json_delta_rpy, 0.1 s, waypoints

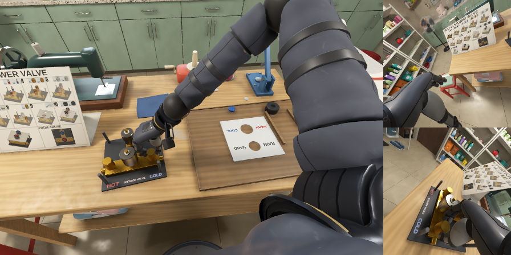R 469 -78 78, 0 0 -100, 48 88 0, 26, tips 14 24 125, 24 64 126, 6 66 126, -10 40 66, -22 39 59. L 291 466 313, 0 0 -100, -98 -18 0, 96, tips 15 12 123, 21 -106 124, 4 -106 125, -13 -107 122, -28 -104 102. Base. Head -30 50. Camera 116 -38 594, 56 -32 -77, -50 -87 0

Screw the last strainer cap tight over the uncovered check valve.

{"right": {"position": {"x": 0.0, "y": 0.2, "z": -1.4}, "rotation": {"roll": 0.0, "pitch": 0.0, "yaw": -1.7}, "grip": 0.11, "thumb": {"thumb_x": 0.7, "thumb_y": 0.0, "thumb_z": -1.2}, "index": {"index_x": 0.0, "index_y": -4.4, "index_z": -1.0}, "middle": {"middle_x": 0.0, "middle_y": -5.8, "middle_z": -0.5}, "ring": {"ring_x": 0.0, "ring_y": -0.1, "ring_z": -0.8}, "little": {"little_x": 0.2, "little_y": 0.0, "little_z": -0.3}}, "left": {"position": {"x": 0.0, "y": 0.1, "z": -0.1}, "rotation": {"roll": 0.0, "pitch": -0.4, "yaw": -0.5}, "thumb": {"thumb_x": 0.0, "thumb_y": -0.1, "thumb_z": 0.0}}, "base": {"forward": 0.1, "left": 0.0, "turn_left": 0.0}, "head": {"pan": 0.4, "tilt": 0.0}}
